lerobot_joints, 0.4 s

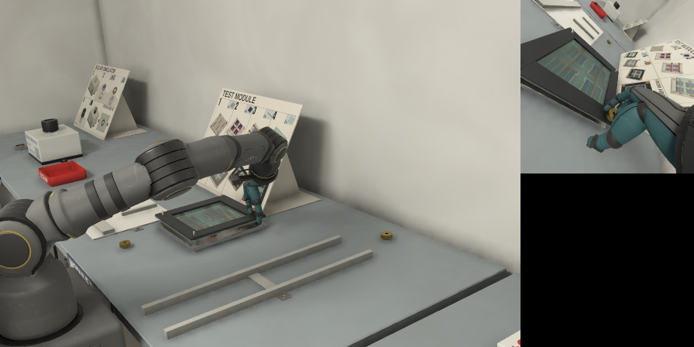R joints 29 69 67 66 -29 56 -58, 588 139 52, 0 0 -100, 26 97 0, 35, tips 12 5 104, 14 69 106, 5 36 62. Torso joints 526. Base. Camera -78 -994 565, 50 81 -30, 84 -54 -8
{"j1.pos": 29.2, "j2.pos": 68.8, "j3.pos": 66.9, "j4.pos": 65.8, "j5.pos": -29.0, "j6.pos": 56.0, "j7.pos": -58.2, "grip.pos": 43, "thumb_x.pos": 12.4, "thumb_y.pos": 5.0, "thumb_z.pos": 104.4, "index_x.pos": 14.2, "index_y.pos": 69.0, "index_z.pos": 105.9, "middle_x.pos": 5.4, "middle_y.pos": 36.1, "middle_z.pos": 62.2, "t1.pos": 526.0, "forward.pos": 0.0, "left.pos": 0.0, "turn_left.pos": 0.0}

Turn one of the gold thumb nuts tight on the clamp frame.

{"j1.pos": 21.5, "j2.pos": 71.6, "j3.pos": 65.5, "j4.pos": 55.5, "j5.pos": -29.3, "j6.pos": 58.5, "j7.pos": -58.3, "grip.pos": 48, "thumb_x.pos": 12.5, "thumb_y.pos": 4.8, "thumb_z.pos": 104.3, "index_x.pos": 12.2, "index_y.pos": 75.9, "index_z.pos": 104.9, "middle_x.pos": 5.4, "middle_y.pos": 36.2, "middle_z.pos": 62.3, "t1.pos": 526.0, "forward.pos": 0.2, "left.pos": -0.1, "turn_left.pos": 0.0}
